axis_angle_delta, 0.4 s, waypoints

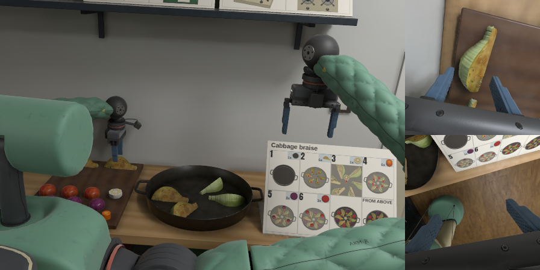R 529 -546 380, 0 0 -100, 0 -100 0, 110. L 931 111 68, 0 0 -100, -100 -3 0, 62. Camera -409 -330 705, 93 6 -36, 9 -99 5

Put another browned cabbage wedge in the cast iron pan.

right position: 0.1 0.0 0.0; rotation: 0.67 0.74 -0.05 0.1
left position: 0.1 -0.1 -3.9; rotation: 0.06 -0.05 1.00 0.2; gripper: 6.7
